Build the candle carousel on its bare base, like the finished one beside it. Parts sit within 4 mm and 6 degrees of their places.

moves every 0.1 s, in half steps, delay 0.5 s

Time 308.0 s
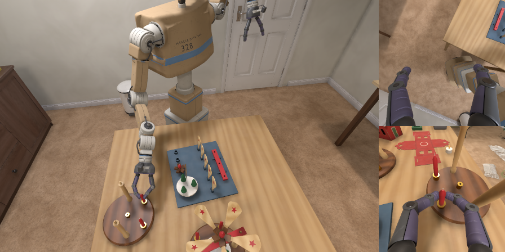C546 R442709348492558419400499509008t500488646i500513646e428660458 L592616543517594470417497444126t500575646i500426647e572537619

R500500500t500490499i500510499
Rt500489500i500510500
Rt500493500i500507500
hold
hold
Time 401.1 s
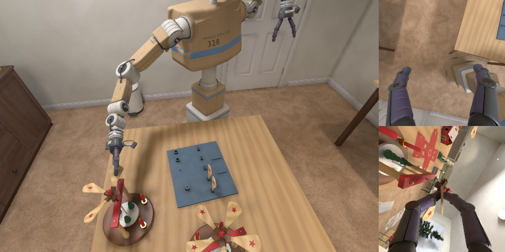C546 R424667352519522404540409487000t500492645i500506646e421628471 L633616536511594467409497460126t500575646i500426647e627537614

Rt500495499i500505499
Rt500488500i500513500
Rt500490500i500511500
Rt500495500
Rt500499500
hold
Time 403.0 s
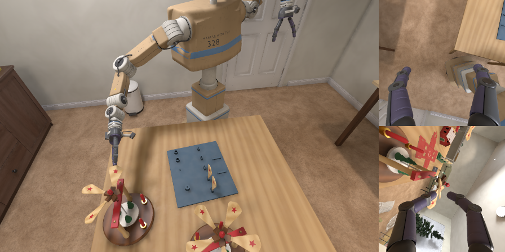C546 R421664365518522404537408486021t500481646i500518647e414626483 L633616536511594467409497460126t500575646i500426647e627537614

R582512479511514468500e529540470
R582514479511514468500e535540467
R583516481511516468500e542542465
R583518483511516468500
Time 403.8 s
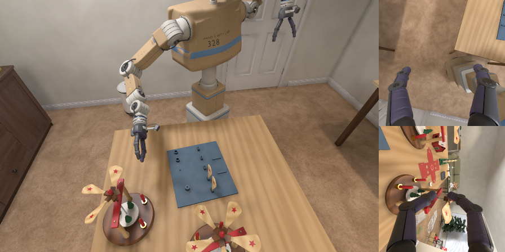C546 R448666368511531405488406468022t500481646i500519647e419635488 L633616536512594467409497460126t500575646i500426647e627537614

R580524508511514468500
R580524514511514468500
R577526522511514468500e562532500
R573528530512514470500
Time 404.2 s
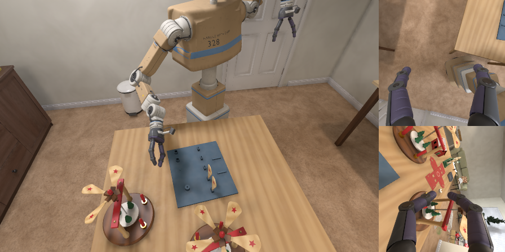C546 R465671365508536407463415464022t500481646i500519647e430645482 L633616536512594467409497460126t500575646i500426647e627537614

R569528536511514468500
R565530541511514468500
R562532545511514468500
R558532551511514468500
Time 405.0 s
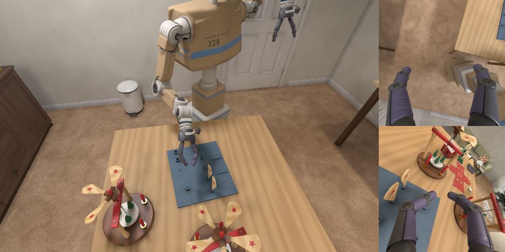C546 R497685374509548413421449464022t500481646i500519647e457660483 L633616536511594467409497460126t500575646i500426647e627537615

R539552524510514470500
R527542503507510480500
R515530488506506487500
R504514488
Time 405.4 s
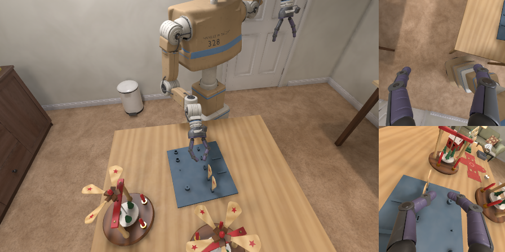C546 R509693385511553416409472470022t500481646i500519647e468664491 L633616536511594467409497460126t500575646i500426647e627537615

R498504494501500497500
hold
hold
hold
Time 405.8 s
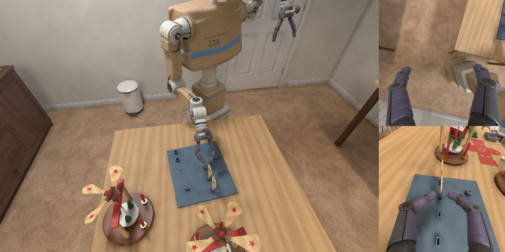C546 R517703389514556419403492478022t500481646i500519647e476665495 L633616536511594467409497460126t500575646i500426647e627537615

hold
R497498499
hold
R496498500
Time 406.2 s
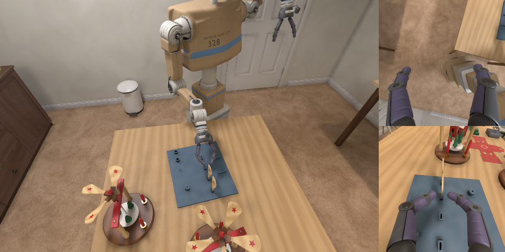C546 R517704387515557419403494478022t500481646i500519647e477665494 L633616536511594467409497460126t500575646i500426647e627537615

hold
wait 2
R502506489
R504514477
R504516473
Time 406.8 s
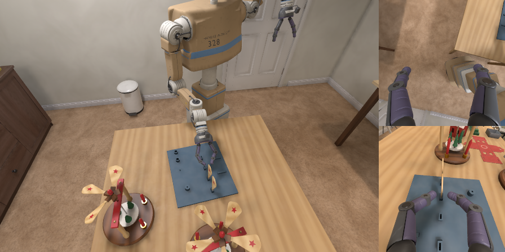C546 R517704387515557419403494478022t500481646i500519647e477665494 L633616536511594467409497460126t500575646i500426647e627537615

R504516477
R501512480
R501510485t500505500i500495500
R501506487
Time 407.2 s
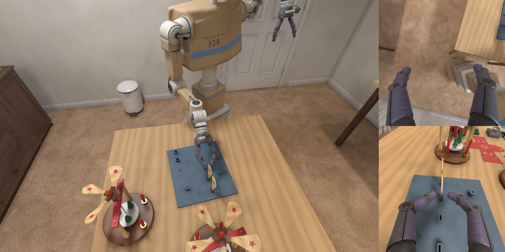C546 R517705385515557419403494478022t500481646i500519647e477665493 L633616536511594467409497460126t500575646i500426647e627537615

R499504492t500505500i500495500
R499500496t500505500i500495500
Rt500505500i500495500
Rt500505500i500495500
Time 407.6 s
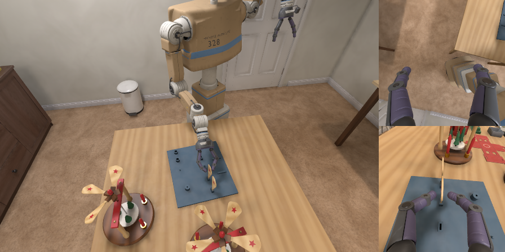C546 R518709380515557419403494478022t500481646i500519647e480664488 L633616536511594467409497460126t500575646i500426647e627537615

Rt500505500i500495500
Rt500505500i500495500
Rt500501500i500499500
Rt500506497i500490495
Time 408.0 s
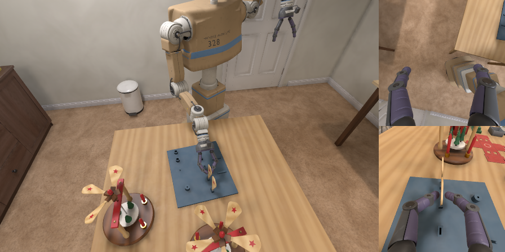C546 R519710379515557419403494478008t500488646i500513647e481663486 L633616536511594467409497460126t500575646i500426647e627537615

Rt500512493i500481490
Rt500516491i500476487
hold
R498494501
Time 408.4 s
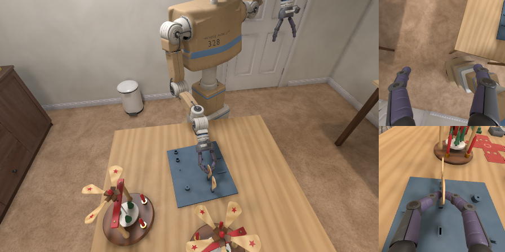C546 R519710379515557419403494478000t500493647i500509648e481663486 L633616536511594467409497460126t500575646i500426647e627537615

R500480500
R499464503
R486450508500498506500
R468444512499496513500
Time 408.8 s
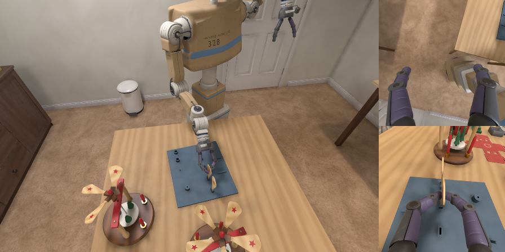C546 R519710379515557419403494478000t500494645i500508646e481663486 L633616536511594467409497460126t500575646i500426647e627537615

R450446515498490522500e448500505
R439452515497488531500
R431456511498486533500
R428456508497486536500
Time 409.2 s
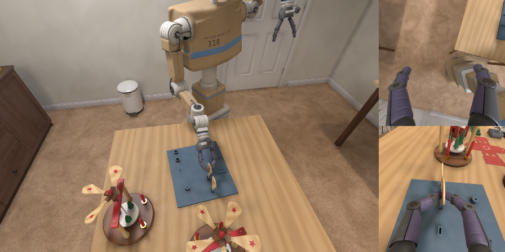C546 R519705379515557419403493477000t500494645i500508646e480664486 L633616536511594467409497460126t500575646i500426647e627537615

R428458502497486536500
R430460495497486536500
R429462489498486535500
R430460484499486537500
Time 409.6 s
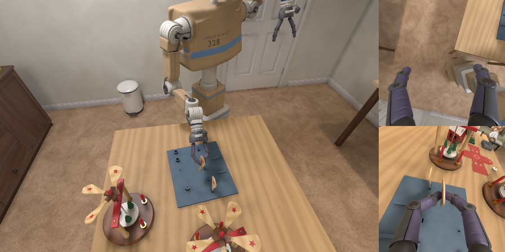C546 R508695382510558419408475471000t500494645i500508646e471664488 L633616536511594467409497460126t500575646i500426647e627537615

R429460478497486537500e446474476
R434460472497486536500e451472474
R437462464497486536500
R439464459498486535500
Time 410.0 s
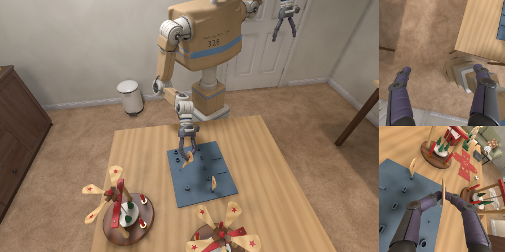C546 R492686382504558419421452462000t500494645i500508646e457661487 L633616536511594467409497460126t500575646i500426647e627537615

R443464453498486535500
R446464448497486536500
R451466446497486536500
R452468441497486536500
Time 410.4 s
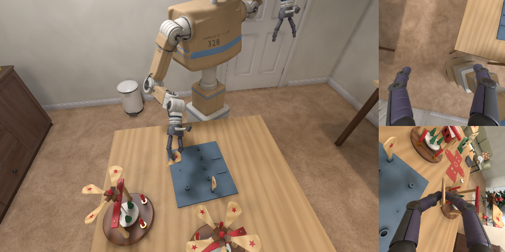C546 R478678376497557418441432456000t500494645i500508646e446656483 L633616536511594467409497460126t500575646i500426647e627537615

R457472439497486536500
R459472437498486535500
R459476437499488530500e491456450
R457480439497490525500
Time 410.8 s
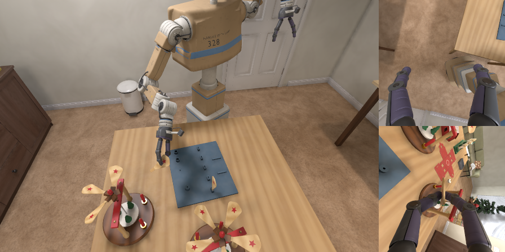C546 R466672365490553416466419452000t500494645i500508646e441650475 L633616536511594467409497460126t500575646i500426647e627537615

R462488457498494516500
R466494472
R479498491
R494496500
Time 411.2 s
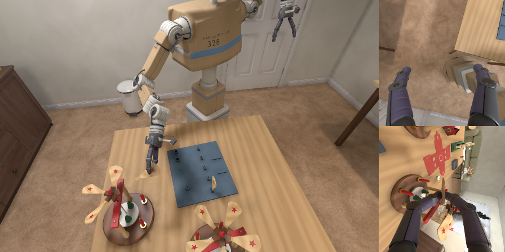C546 R456666352486549414493413451000t500494645i500508646e437642465 L633616536511594467409497460126t500575646i500426647e627537615

hold
hold
hold
hold
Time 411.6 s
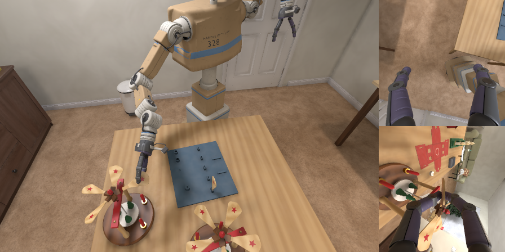C546 R449665343484547413503412452000t500494645i500508646e437636459 L633616536511594467409497460126t500575646i500426647e627537615

R502494506
R504494505
hold
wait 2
R497496503498498501500
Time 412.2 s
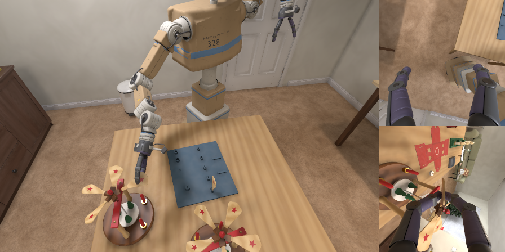C546 R448665343484547413503412452000t500494645i500508646e437636458 L633616536511594467409497460126t500575646i500426647e627537615

R494498502497496499500
R492498501496496500500
R493498498
R493498498
R494498500
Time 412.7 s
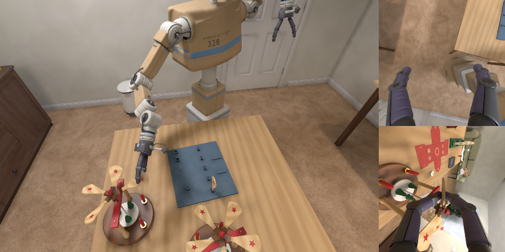C546 R449665343484547413503412452000t500494645i500508646e437636459 L633616536511594467409497460126t500575646i500426647e627537615

R494498502
R494496500
R494496500
R491498499
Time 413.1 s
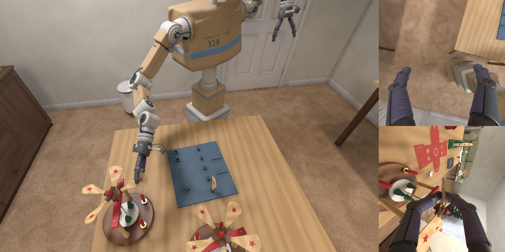C546 R448665342486545412504411454000t500494645i500508646e436636459 L633616536512594467409497460126t500575646i500426647e627537615

R489498500
R491498499
R491498499
R490498497
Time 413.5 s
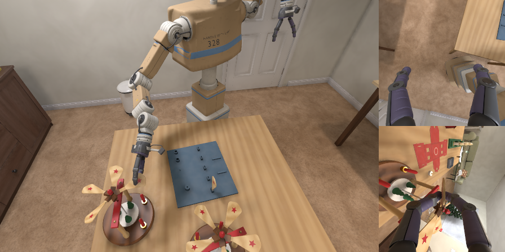C546 R446666342486545412504411454000t500494645i500508646e436636459 L633616536511594467409497460126t500575646i500426647e627537615

R491498499
hold
hold
hold
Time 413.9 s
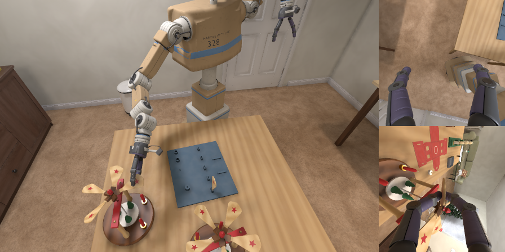C546 R444666341486545412504411454000t500494645i500508646e436635459 L633616536511594467409497460126t500575646i500426647e627537615

hold
hold
hold
hold
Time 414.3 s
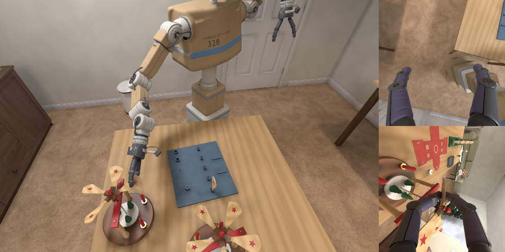C546 R443666340486545412504411454000t500494645i500508646e436635458 L633616536511594467409497460126t500575646i500426647e627537615

Rt500514493i500476487
R500496504500498500500
R497496510499496503500
R493496516498492507500
R487496522498486511500
R480496527497482514500
R478496528494482513500
R476496526492480514500
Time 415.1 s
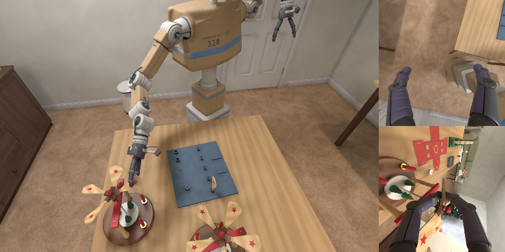C546 R443666340487545412504411454000t500494645i500507646e436635458 L633616536511594467409497460126t500575646i500426647e627537615

R477496524491480514500
R474496521491482514500
R471498520490482512500
R470498518489480511500
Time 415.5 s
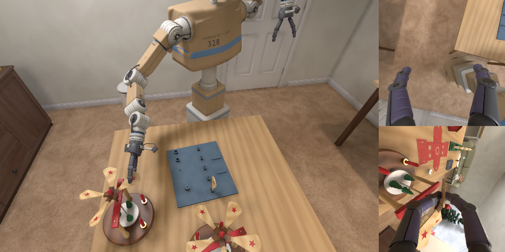C546 R440666345493543410516411457000t500494645i500507646e430633463 L633616536511594467409497460126t500575646i500426647e627537615

R469498514486482509500
R468498510486482508500
R467498508486482508500
R470496505485482506500
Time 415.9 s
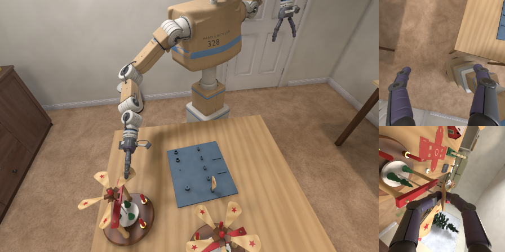C546 R435666349502537407531411466000t500494645i500507646e424631469 L633616536511594467409497460126t500575646i500426647e627537615

R475498503489486504500
R482496503493490503500
hold
Rt500510495i500483491
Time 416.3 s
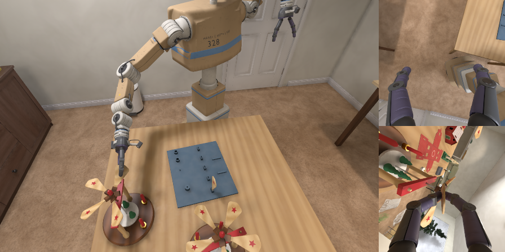C546 R428667351513528405541411479000t500494645i500507646e421629472 L633616536511594467409497460126t500575646i500426647e627537615

Rt500503499i500495498
Rt500499500i500501500
Rt500497500i500503500
Rt500494500i500505500
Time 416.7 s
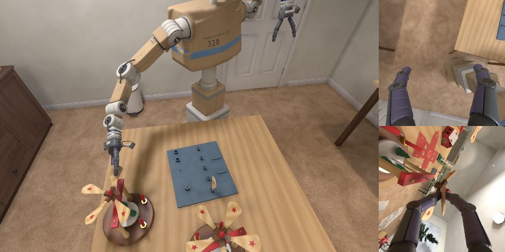C546 R424667351522522405545411489000t500494645i500507646e421628470 L633616536511594467409497460126t500575646i500426647e627537615

Rt500487500i500513500
Ri500510500
Rt500494500i500506500
hold
hold
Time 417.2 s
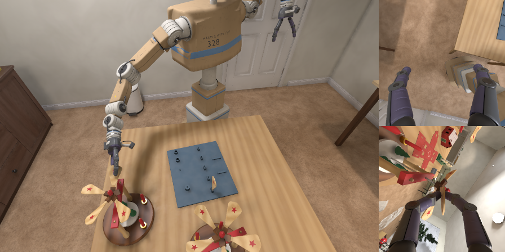C546 R424667351522522405545411489003t500491646i500510646e421628470 L633616536511594467409497460126t500575646i500426647e627537615

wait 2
R496492519t500501500i500499500
R493488537
R491486549
R490484553499500498500
R492476563503504490500
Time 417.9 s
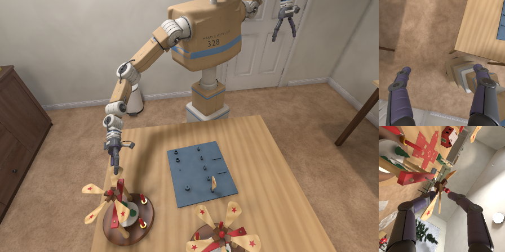C546 R424667351521522405545411489024t500479646i500520646e422628470 L633616536511594467409497460126t500575646i500426647e627537615

R496466572506508483500
R517454560508510476500
R539450534509514469500
R560454500511516466500e507518508
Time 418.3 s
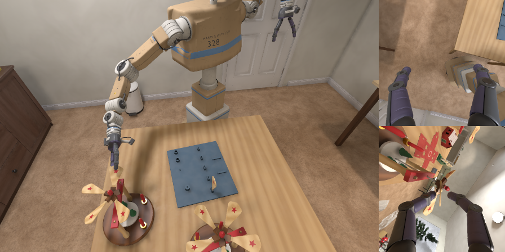C546 R422665357521522405545411489022t500480646i500519646e418627476 L633616536511594467409497460126t500575646i500426647e627537615

R576458475511516466500
R584468461511514468500
R586478461511514468500
R586486463511516468500
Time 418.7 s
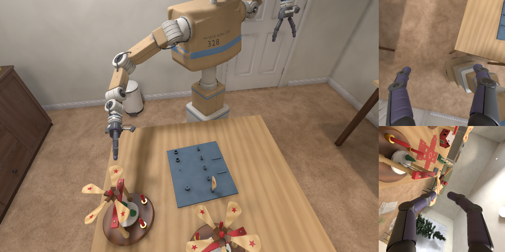C546 R422659370519524405534407483022t500480646i500519646e412625491 L633616536512594467409497460126t500575646i500426647e627537614

R588492466511516468500
R592498471511516468500
R592506478511514468500
R591514486512514465500e550526453
